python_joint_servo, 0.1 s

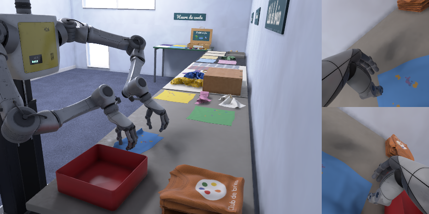R joints 38 26 -66 107 6 -95 89, 586 -59 62, 1 0 -100, 97 -25 1, 41, tips 14 22 134, 25 79 135, 6 79 135, -11 81 131. L joints 66 49 -102 106 22 -57 104, 641 163 56, -1 0 -100, -100 -1 1, 42, tips 14 -22 134, 25 -80 135, 6 -80 135, -11 -81 131. Torso joints 782. Base. Camera 1042 -972 586, -30 90 -33, 95 32 3
right.servo_j([0.655, 0.447, -1.146, 1.859, 0.113, -1.650, 1.547])
right.gripper.move(0.041)
right.move_thumb(0.014, 0.022, 0.134)
right.move_index(0.025, 0.079, 0.135)
right.move_middle(0.006, 0.079, 0.135)
right.move_ring(-0.011, 0.081, 0.131)
left.servo_j([1.155, 0.863, -1.784, 1.847, 0.382, -0.998, 1.822])
left.gripper.move(0.042)
left.move_thumb(0.014, -0.022, 0.134)
left.move_index(0.025, -0.080, 0.135)
left.move_middle(0.006, -0.080, 0.135)
left.move_ring(-0.011, -0.081, 0.131)
torso.move(0.782)
base.move(0.000, 0.000, 0.000)

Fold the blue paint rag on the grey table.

right.servo_j([0.644, 0.444, -1.159, 1.832, 0.098, -1.618, 1.554])
right.move_thumb(0.014, 0.021, 0.134)
right.move_ring(-0.011, 0.080, 0.131)
left.servo_j([1.136, 0.851, -1.782, 1.823, 0.365, -0.988, 1.823])
left.move_index(0.025, -0.079, 0.135)
left.move_middle(0.007, -0.080, 0.135)
left.move_ring(-0.011, -0.080, 0.131)
torso.move(0.781)
